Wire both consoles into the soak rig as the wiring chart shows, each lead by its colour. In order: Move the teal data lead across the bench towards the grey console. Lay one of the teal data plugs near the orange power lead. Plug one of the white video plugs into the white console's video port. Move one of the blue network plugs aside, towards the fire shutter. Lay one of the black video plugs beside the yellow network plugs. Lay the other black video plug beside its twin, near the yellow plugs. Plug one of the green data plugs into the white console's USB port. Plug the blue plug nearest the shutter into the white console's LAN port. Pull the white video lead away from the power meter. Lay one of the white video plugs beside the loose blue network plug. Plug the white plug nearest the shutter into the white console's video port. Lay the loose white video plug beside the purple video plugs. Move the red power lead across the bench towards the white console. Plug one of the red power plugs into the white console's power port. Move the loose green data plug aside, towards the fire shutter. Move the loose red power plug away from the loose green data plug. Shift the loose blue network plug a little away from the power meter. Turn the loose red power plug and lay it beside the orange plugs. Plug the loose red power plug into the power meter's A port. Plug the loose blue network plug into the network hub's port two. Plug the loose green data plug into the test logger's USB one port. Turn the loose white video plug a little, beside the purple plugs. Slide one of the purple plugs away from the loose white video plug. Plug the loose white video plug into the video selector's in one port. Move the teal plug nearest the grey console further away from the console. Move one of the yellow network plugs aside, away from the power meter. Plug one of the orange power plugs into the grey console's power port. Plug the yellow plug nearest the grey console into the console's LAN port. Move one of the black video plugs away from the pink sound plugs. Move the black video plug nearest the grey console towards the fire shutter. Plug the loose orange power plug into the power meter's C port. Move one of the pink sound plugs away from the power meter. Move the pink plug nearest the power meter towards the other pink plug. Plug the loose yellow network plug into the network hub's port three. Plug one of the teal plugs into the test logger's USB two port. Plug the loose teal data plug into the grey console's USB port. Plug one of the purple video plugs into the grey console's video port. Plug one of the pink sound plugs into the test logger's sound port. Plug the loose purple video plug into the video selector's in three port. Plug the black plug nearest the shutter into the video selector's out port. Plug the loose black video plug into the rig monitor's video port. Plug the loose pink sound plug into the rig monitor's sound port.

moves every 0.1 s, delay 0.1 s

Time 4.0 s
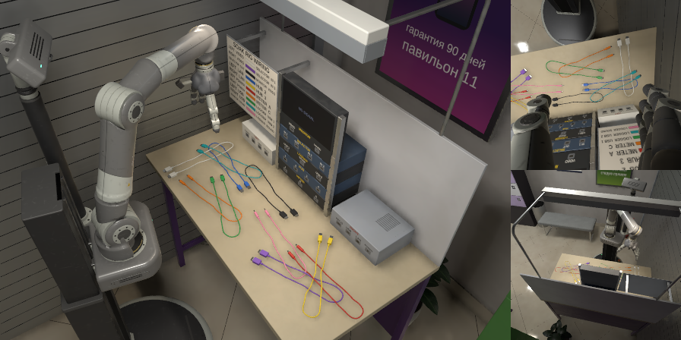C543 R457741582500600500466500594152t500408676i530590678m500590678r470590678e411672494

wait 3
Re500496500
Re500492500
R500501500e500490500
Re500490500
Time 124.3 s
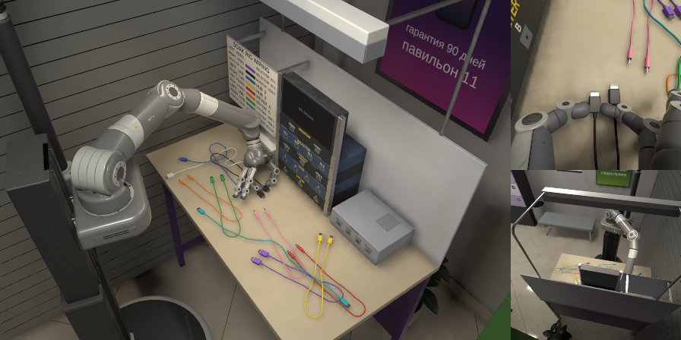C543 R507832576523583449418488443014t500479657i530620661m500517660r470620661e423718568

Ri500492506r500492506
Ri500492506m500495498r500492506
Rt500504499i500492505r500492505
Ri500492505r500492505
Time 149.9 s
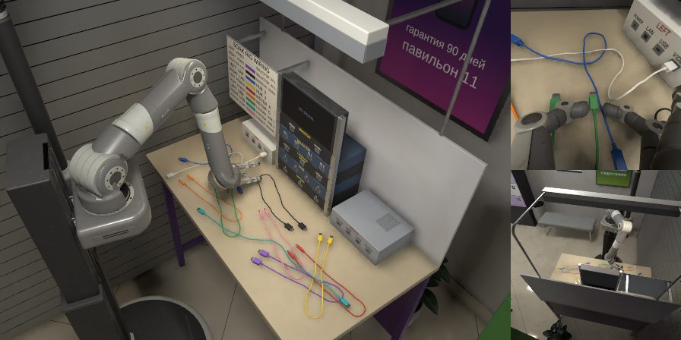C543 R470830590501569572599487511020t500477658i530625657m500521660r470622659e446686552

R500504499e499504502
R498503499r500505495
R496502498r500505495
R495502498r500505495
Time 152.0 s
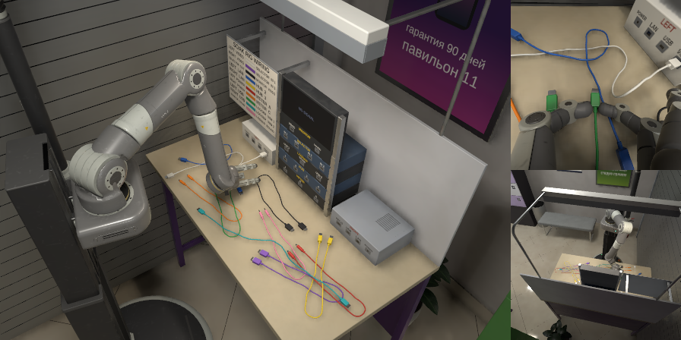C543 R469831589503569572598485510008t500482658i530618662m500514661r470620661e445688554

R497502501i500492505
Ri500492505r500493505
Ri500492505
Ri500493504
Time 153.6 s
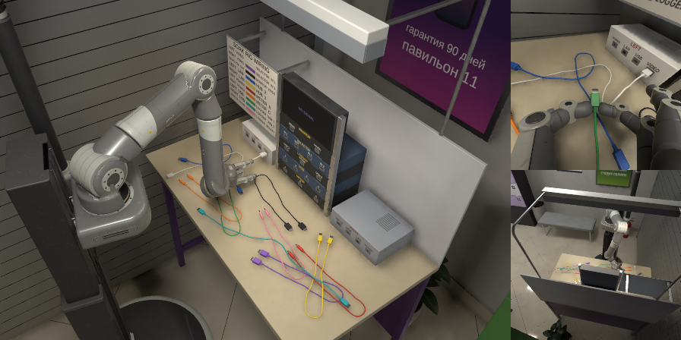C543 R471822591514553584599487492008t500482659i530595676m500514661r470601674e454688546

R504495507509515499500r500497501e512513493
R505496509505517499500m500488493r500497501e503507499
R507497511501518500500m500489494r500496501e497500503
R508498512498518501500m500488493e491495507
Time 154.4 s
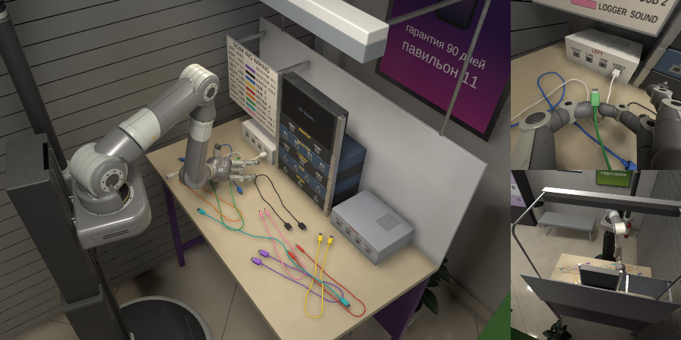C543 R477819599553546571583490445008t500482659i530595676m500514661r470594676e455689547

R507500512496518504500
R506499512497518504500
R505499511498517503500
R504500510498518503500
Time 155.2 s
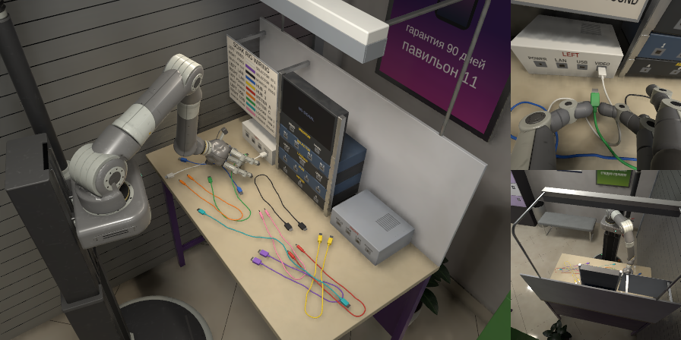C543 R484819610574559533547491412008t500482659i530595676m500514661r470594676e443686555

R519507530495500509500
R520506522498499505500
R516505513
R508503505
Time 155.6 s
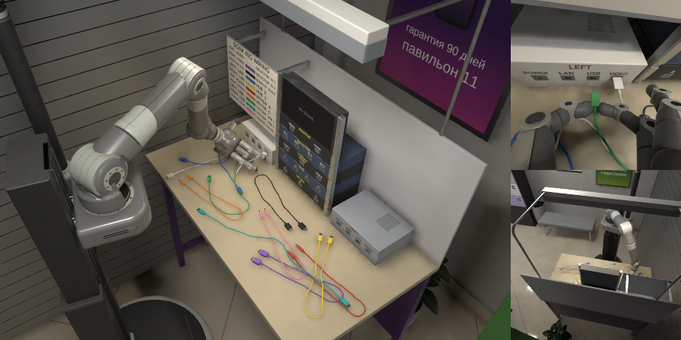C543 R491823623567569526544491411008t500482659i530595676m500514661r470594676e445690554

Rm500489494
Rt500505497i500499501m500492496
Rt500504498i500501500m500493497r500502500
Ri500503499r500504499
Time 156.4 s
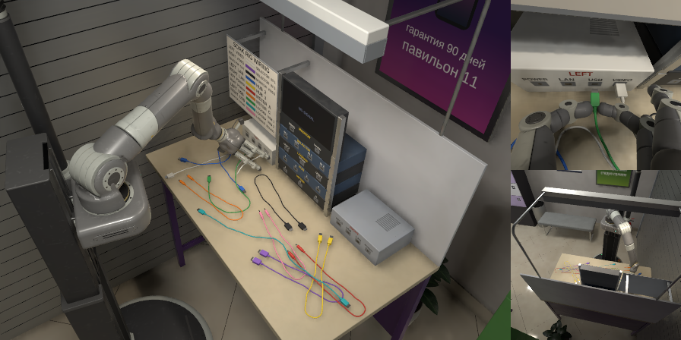C543 R494823624564570531548494413008t500482659i530597675m500514661r470598675e448690552

R502500503m500493496
R503500503
R504500502r500501500
R504500501
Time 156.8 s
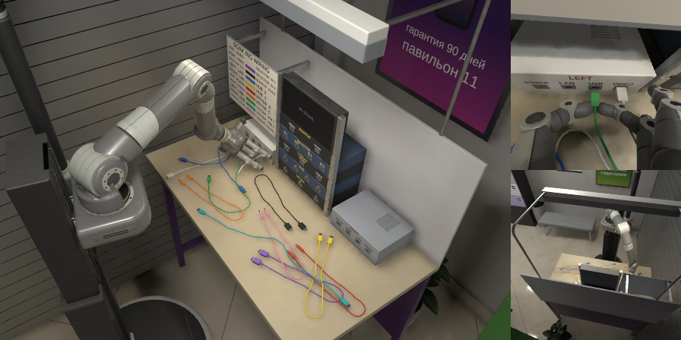C543 R495823625563570533550496413008t500482659i530597675m500514661r470597675e449690551

R502500501
Rm500492496r500499500
Rt500506497i500499500m500490495r500498500
Rm500489494r500498501
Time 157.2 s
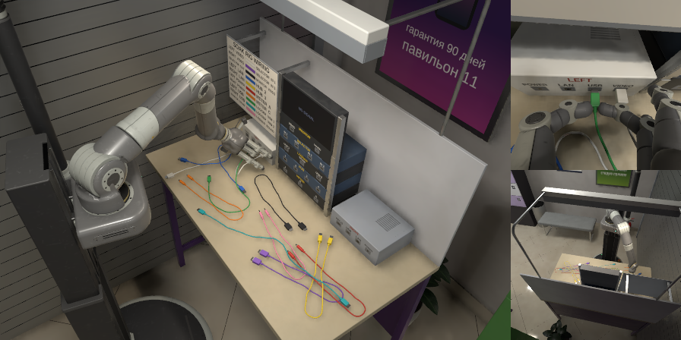C543 R496823625563570533550496413008t500482658i530597675m500514661r470597675e450690551

Rt500507496i500499500m500488493
R501500500501500497500t500511494m500483490r500501500
R501500500503501494500t500512493m500480488r500499500
R500501500505501492500i500499501m500481488
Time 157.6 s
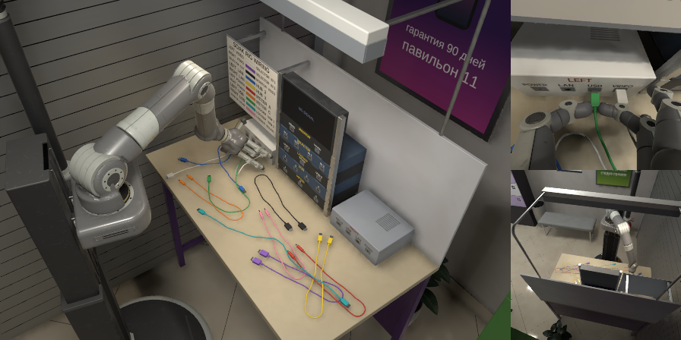C543 R496823625565568534550496413008t500482658i530596675m500514661r470596676e449690551

R500501500505501491500t500509495i500498501m500486492r500498501
R501502500506501490500t500506497m500490495
R501501500507500488500
R501501500508500487500t500507496m500488494
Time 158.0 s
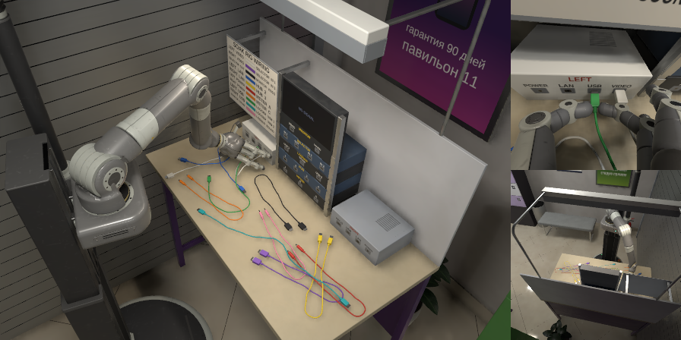C543 R496823625574555538548496412008t500482659i530594676m500514661r470594677e447696554

R501501500508500487500t500508495i500501500m500487492
R502501501506500491500t500510495m500485491
R504501502t500511494m500483490
R505500503t500512493m500481489
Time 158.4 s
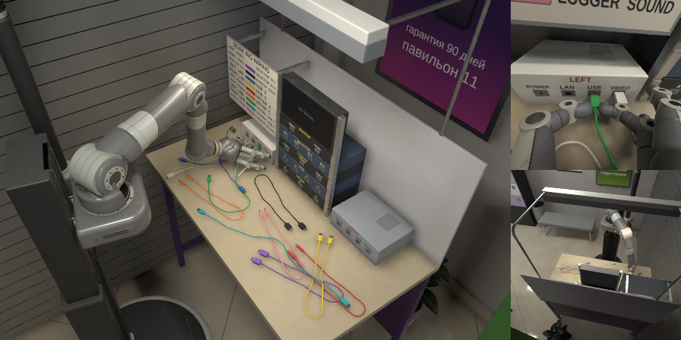C543 R496823626581539543548498412008t500482658i530595676m500514661r470594677e444704558

R507500503m500480488
R507500504
R508500504
R509500505
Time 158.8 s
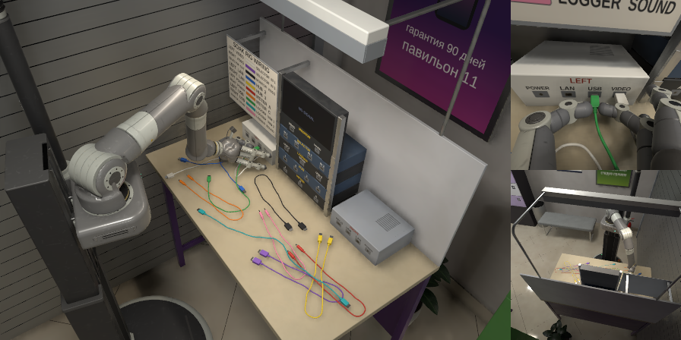C543 R497823626581539543548498412008t500482658i530595676m500514661r470594677e444705558

R511499505
hold
hold
hold
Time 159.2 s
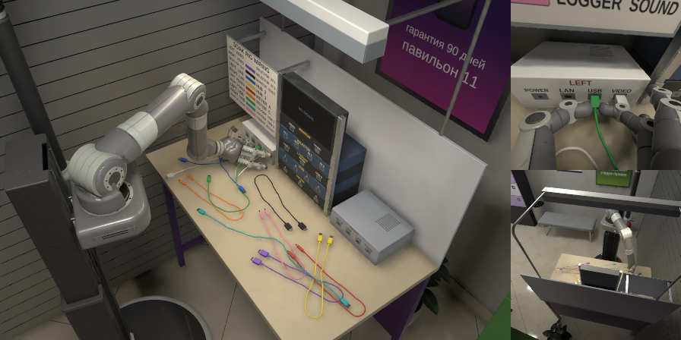C543 R498823627581539543548498412008t500483658i530595676m500514661r470594677e444705558

R505500502i500501499m500481489r500501499
R503500501t500507496i500510495m500488493r500511494
R501500500t500500498i500517491m500499497r500520489
R498499498t500495500i500521487m500506500r500520488
R495497496t500495500i500516489m500507500r500518487
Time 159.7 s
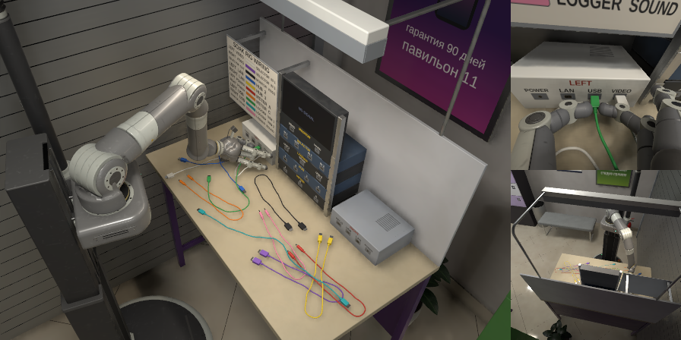C543 R498823627581539543548498412008t500482658i530604672m500514660r470604671e444705558

R492494495i500513490r500518485
R488487494i500508493m500502500r500510492
R484481492500499500500r500503497
R480478491499494500500i500502498r500498502
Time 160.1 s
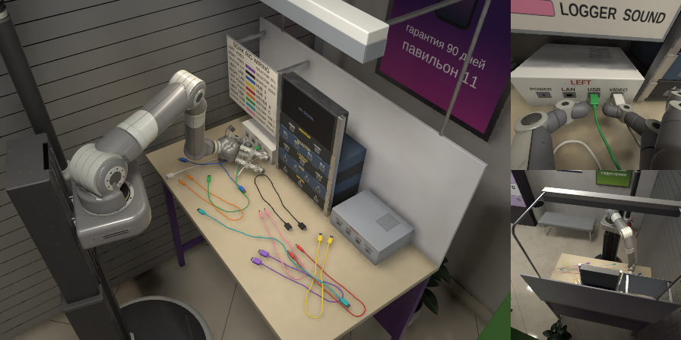C543 R494820625581539543548498412019t500478658i530623658m500520660r470627655e443701558

R478479491498488501500i500505496
R480484493498484502500
R481489495498483502500i500502498
R481492495497482502500
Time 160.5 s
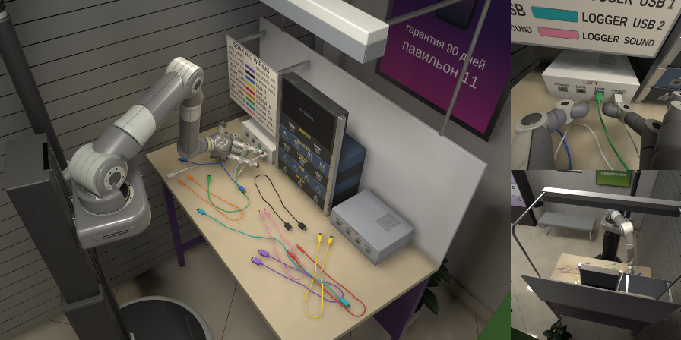C543 R485811621573541555561497421020t500477658i530625657m500520660r470625657e444688555

R480493496497482502500
R479494497497482501500
R479495497497482501500
R479496498496482501500
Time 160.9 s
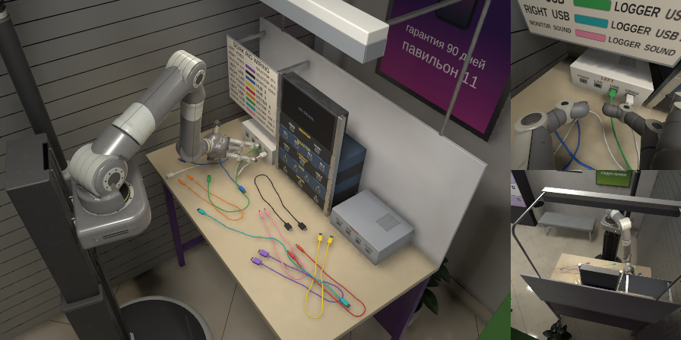C543 R475807620555545570580495440020t500477658i530625657m500520660r470625657e446680550

R480496498496482501500
R481497498497481501500
R482497498497481501500
R483498498496482501500
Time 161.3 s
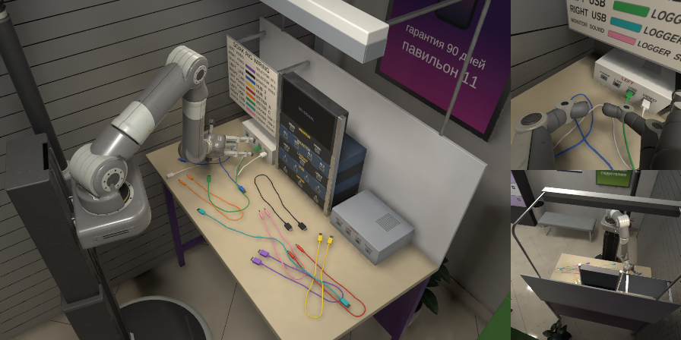C543 R466806620534550580593493464020t500477658i530625657m500520660r470625657e449675546

R484498499497482500500
R484499499497481500500
R486500499496481500500e501494495
R487500499496482499500
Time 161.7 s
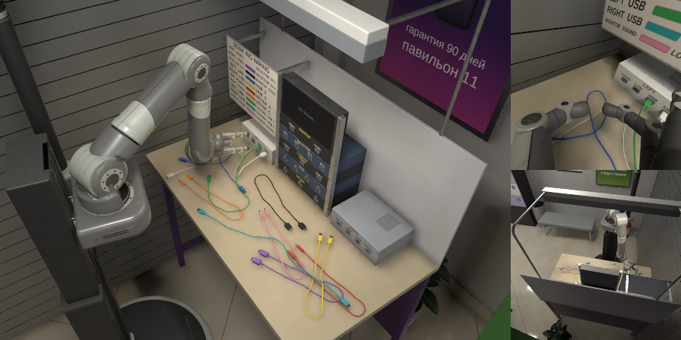C543 R457805619512554583599492491020t500477658i530625657m500520660r470625657e451671542

R485501499497482499500
R485502499497482499500
R485502499497482499500
R483503499497482499500
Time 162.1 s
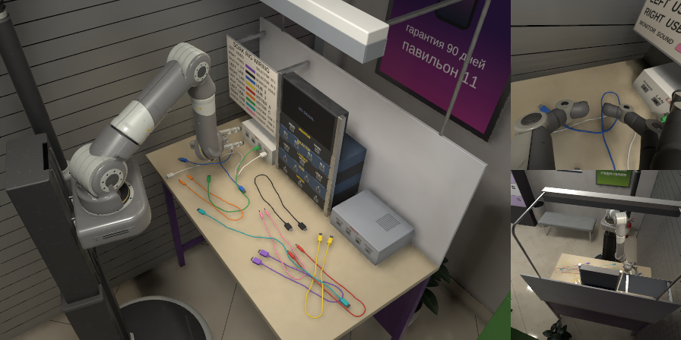C543 R450806619491558581598490518020t500477658i530625657m500520660r470625657e451669541

R482503500497482498500e496501504
R481504500497482498500e493501507
R481504500497482498500e493503508
R481506499497482498500
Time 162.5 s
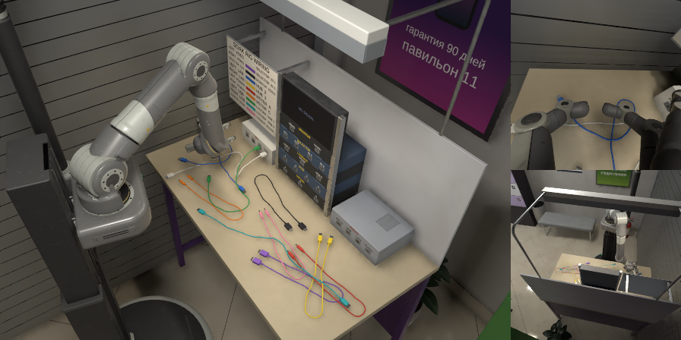C543 R442807618471562573589489545020t500477658i530625657m500520660r470625657e450670542

R479506499498483498500
R479506500498483497500
R480507501498482497500
R482509500498482497500
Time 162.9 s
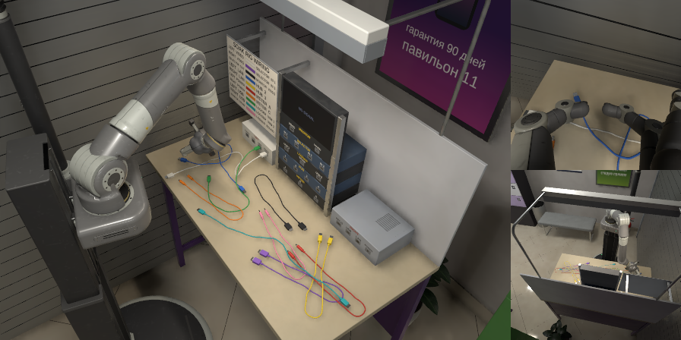C543 R432810618455565561573488567020t500477658i530625657m500520660r470625657e446672546

R483512500498483497500
R484518500499486498500
R484525499499489498500
R489526499500494499500
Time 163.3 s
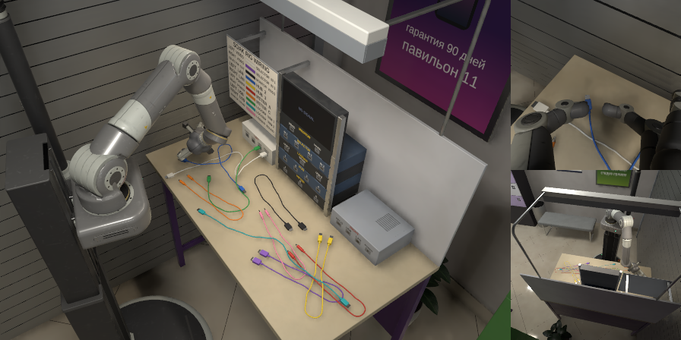C543 R424816618444569547553487583020t500477658i530625657m500520660r470625657e442678552

R494523500
R498514500
hold
hold
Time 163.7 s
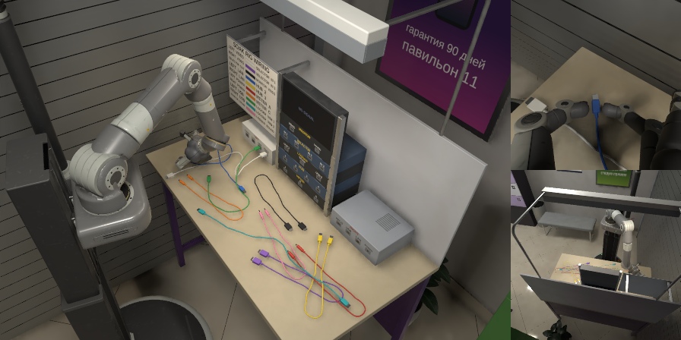C543 R421826617442569543549486586020t500477658i530625657m500520660r470625657e442686555

hold
R503505501499501500500
R506511502
R505513501
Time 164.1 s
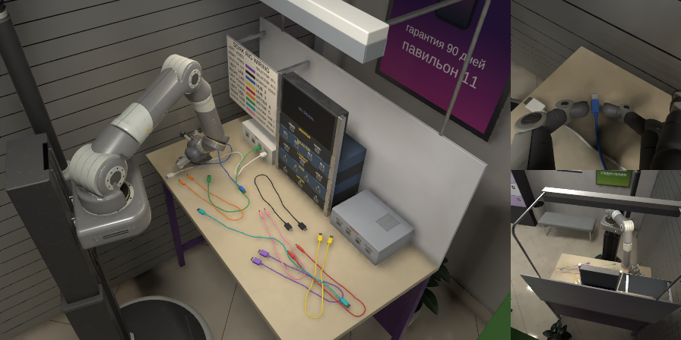C543 R422826618443569544549487586020t500477658i530625657m500520660r470625657e442687555

R503511500500501499500
R501508499
R500505500
R500503500
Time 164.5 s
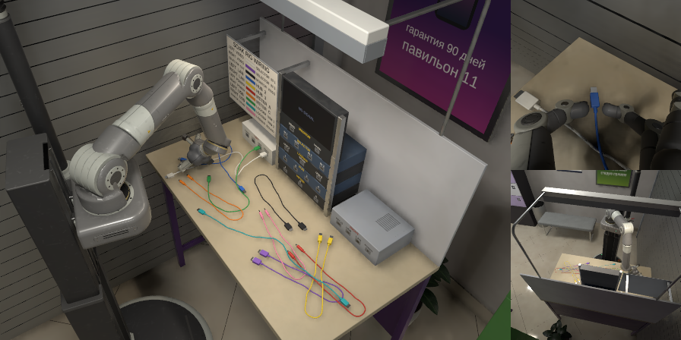C543 R423831618443570544550487586020t500477658i530625657m500520660r470625657e443691556

R500502500500500500500
Rt500500501
Rt500500501
Rt500503501m500496500
Rt500504501m500495500
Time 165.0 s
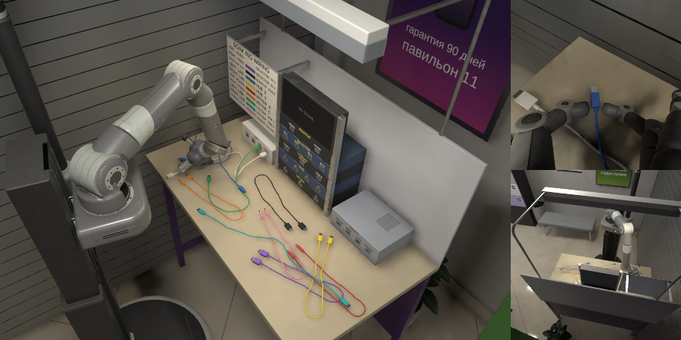C543 R423832618443570544550487586019t500478657i530625657m500520660r470625657e443692556

R501501501t500504501m500495500
Rt500504501m500495500
Rm500495500
Rt500503500m500495500
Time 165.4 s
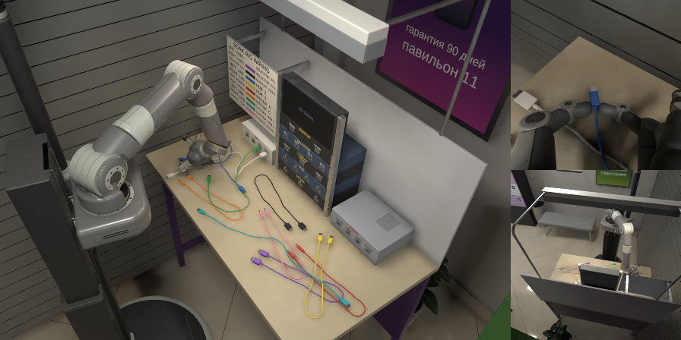C543 R423832618443570544550487586008t500482658i530625657m500514660r470625657e443692556

R500501500t500499500m500498499
Rt500501498i500495504m500496497r500497503
Ri500493506m500495496r500493506
Rt500503499i500493506m500494497r500492507
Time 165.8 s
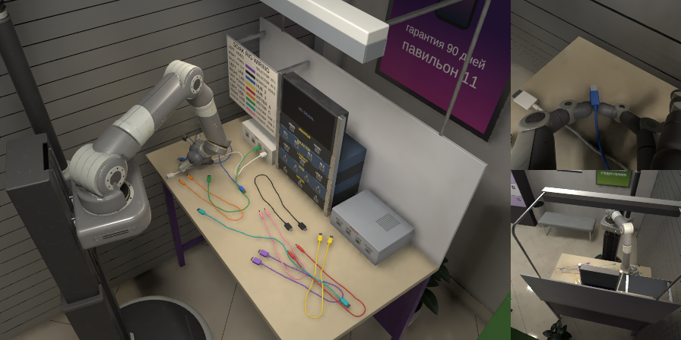C543 R423832618443570544550487586008t500482658i530622659m500513660r470623658e443692556

Ri500492506r500492506
Ri500492506r500492506
Ri500492506r500492506
R499500499t500505498i500492505m500494497r500492506
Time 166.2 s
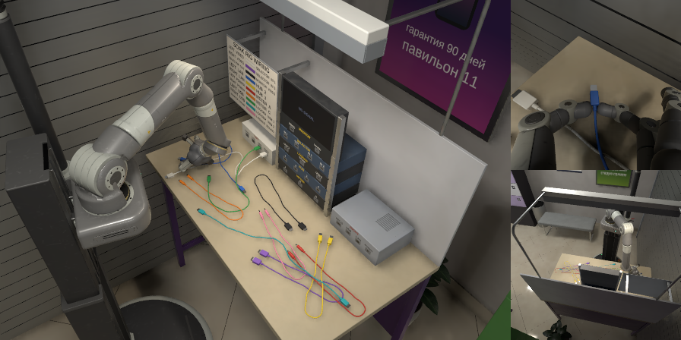C543 R423832618444570544550486586008t500482658i530613667m500513660r470619662e443692556

R499497499t500507497m500490495
R500492499t500508496i500495503m500488494r500492506
R501485500501500504500i500493504r500492505
R503478500503500507500t500507496i500493504m500489494r500492505
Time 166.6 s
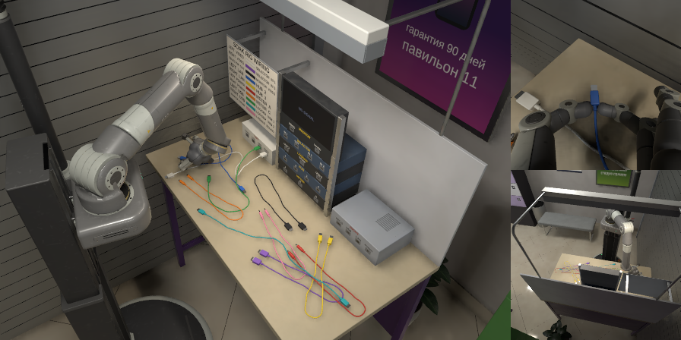C543 R423829618443569544550486585007t500482658i530605671m500513661r470612668e443690556

R506476500506501511500t500506496m500490495r500492505
R508477501508503513500t500506497i500496502m500492496r500492505
R511479502508508512500t500506496m500490495e525505482
R512481502507512510500t500507496m500489494
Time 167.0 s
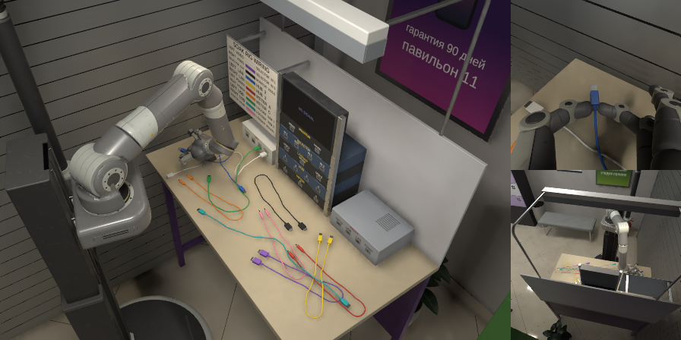C543 R426819619435555553556487582007t500482658i530598675m500513661r470602674e451689550

R512482503505515508500t500508495i500498500m500488493
R515484503503517505500
R518485504502518502500t500507496i500498501m500489494
R520486505501518501500t500506496m500490495
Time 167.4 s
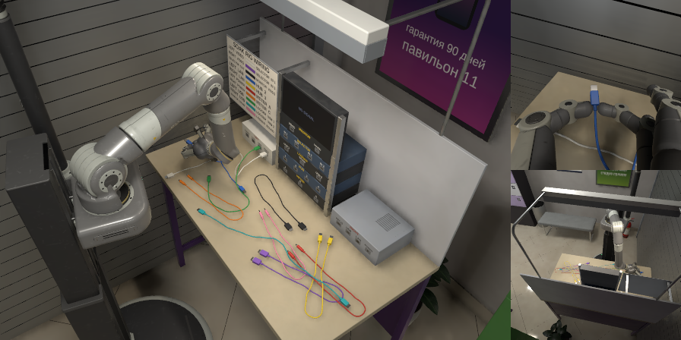C543 R432811621445546570574488566007t500482658i530596676m500513661r470600675e459687542

R521488505500518501500t500506497m500492496
R521489506500518500500t500504498m500494497
R521490506500518500500t500505497i500500499r500500499e501489493
R519492505500518500500m500492496e499491496
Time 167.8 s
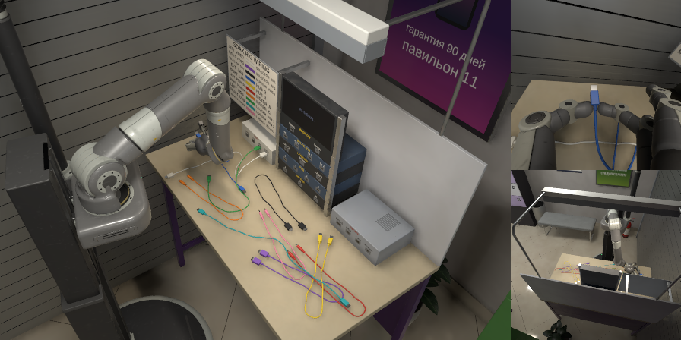C543 R442805624467545583590488543007t500482658i530595677m500513661r470600675e462681536

R518494504500518500500m500493496r500499500e499493497
R517495504500518500500i500501500m500492496r500496502e498495499
R515496504500519500500t500506496m500491495e497497502
R513497504500519500500t500507496m500490494e495498505
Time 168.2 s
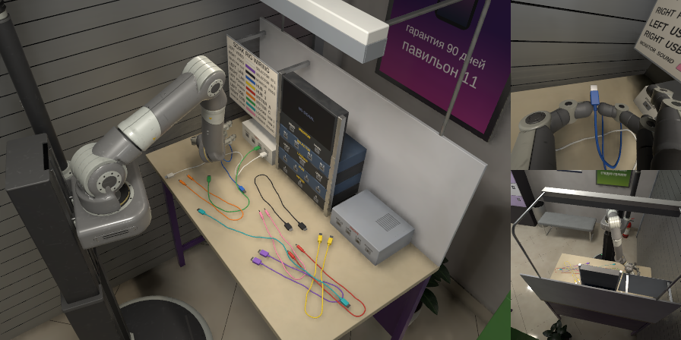C543 R451803626490546588598489517007t500482658i530595676m500513661r470597675e461677535

R512499503500518500500m500489494e493498507
R511500503500518500500t500508495i500499500m500488493r500499500
R511501504499519500500
R510502503497519500500
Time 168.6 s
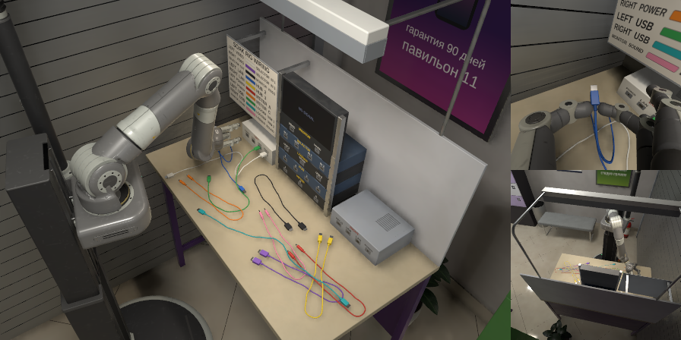C543 R457802627515546587599490489007t500483658i530595676m500513661r470595676e459676537

R509504502496518500500
R510504502497518500500
R510506503497518501500e481501517
R510508503496518502500
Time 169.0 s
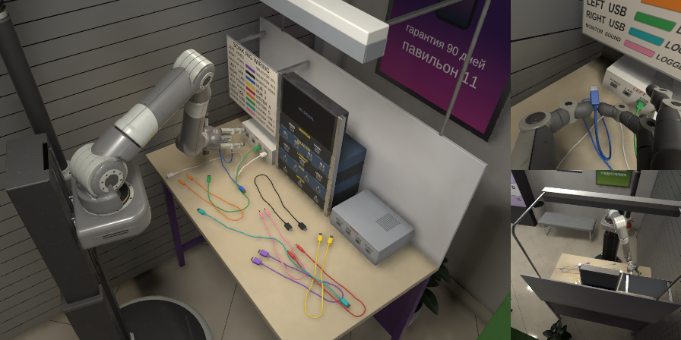C543 R462804627537551578592490463007t500483658i530594676m500513661r470595676e453676543

R510509503496518501500
R510510502496518502500
R510511501497518502500
R510512501497518503500
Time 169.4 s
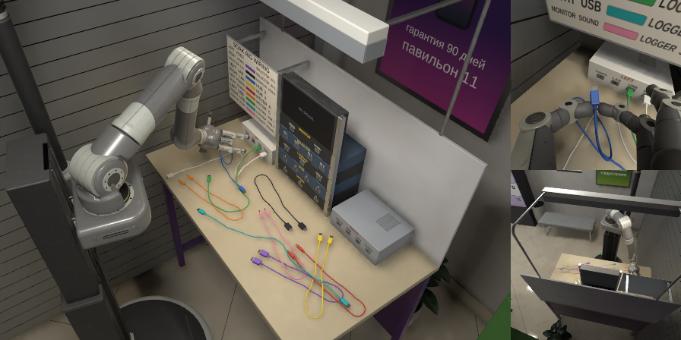C543 R468809628554557563580490440007t500483658i530594676m500513661r470595676e446678549

R510513502496518503500
R511513503496518504500
R511513504496518504500
R513512505496517504500
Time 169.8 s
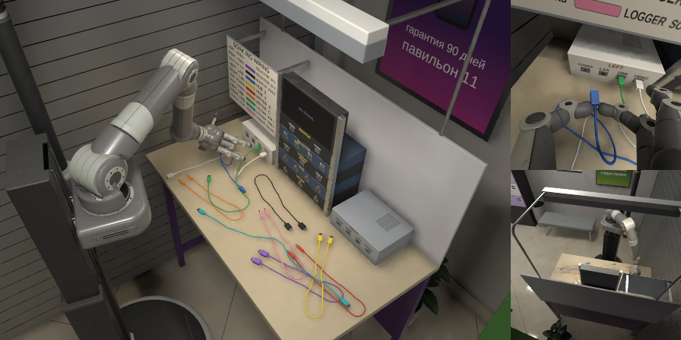C543 R473815628565563543561491421007t500483658i530594676m500513661r470595676e440682555

R517514508497514505500
R523515510498511505500
R524513511498507503500
R520509511
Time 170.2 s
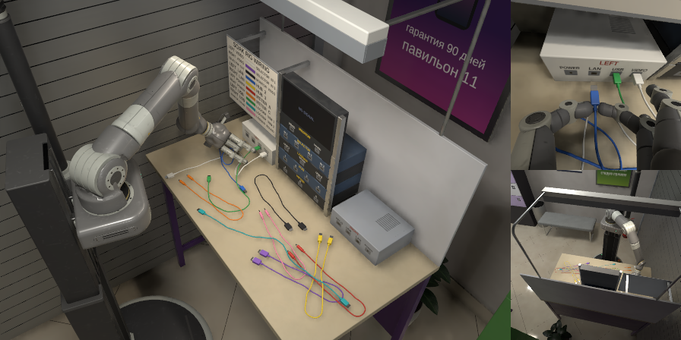C543 R481822631567569527545491411007t500483658i530594676m500513661r470595676e439690558

R511504506
R504501501
Rt500507496m500489494r500499500
Rt500505497i500499501m500493496
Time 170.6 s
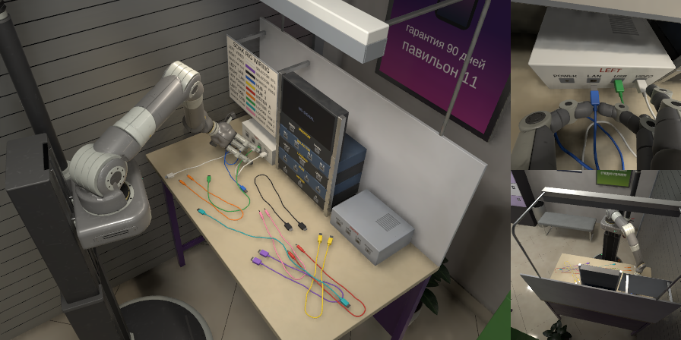C543 R485823634567569526544490411007t500483658i530594676m500513661r470595676e440695558

R500500500t500504497i500501500m500494497r500501500
R502500501502499498500
R504500503504499497500
R504500503
R504500503501500499500
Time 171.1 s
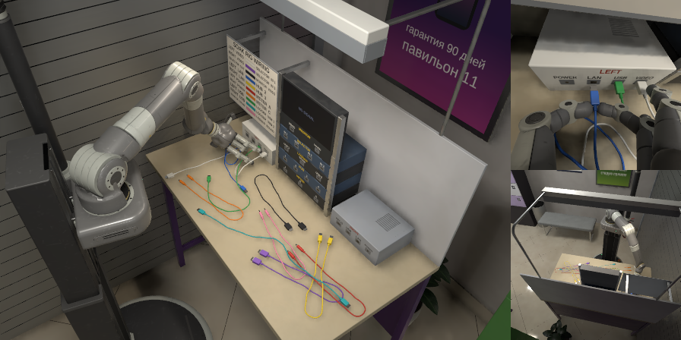C543 R486824634569567528545492411007t500482658i530595676m500513661r470596676e440696559

R504500502
R503500502
hold
Rt500505498m500492496
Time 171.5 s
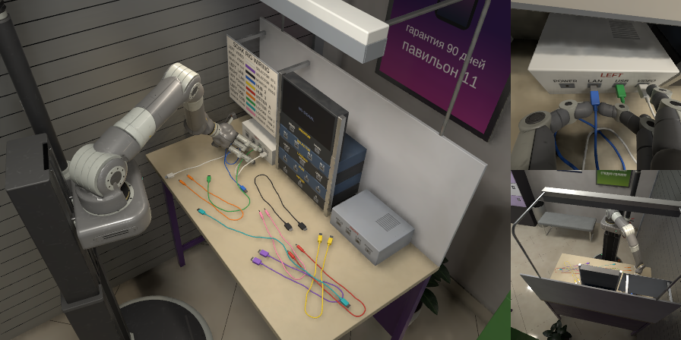C543 R487824635569566529545492411007t500483658i530595676m500514661r470596676e440697559

R502499501t500506497m500490495
Rm500489495r500499500
R502499501500500499500t500508496m500486493r500500499
R502499501502501494500t500512493m500481488
